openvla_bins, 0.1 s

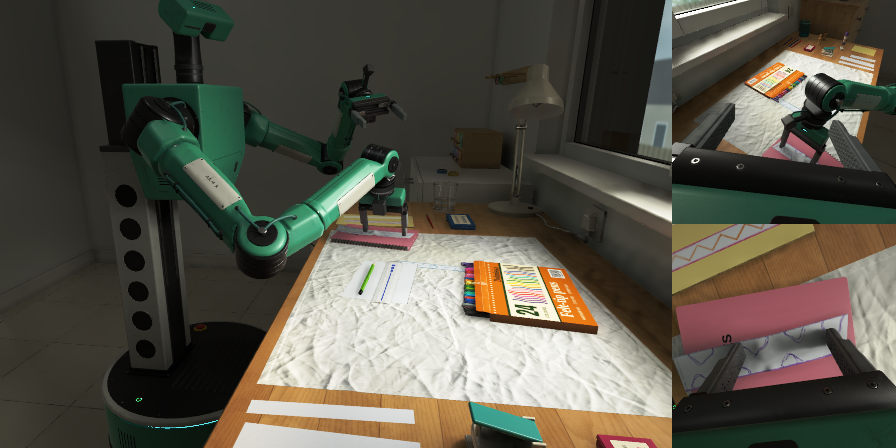R 130 12 1182, 13 78 61, 94 9 -32, 95. L 129 -286 1211, 35 58 -73, -94 23 -27, 110. Camera 1102, 0 -96 -27

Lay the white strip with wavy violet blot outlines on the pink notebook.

128 122 126 128 128 128 221 128 128 128 128 128 128 255
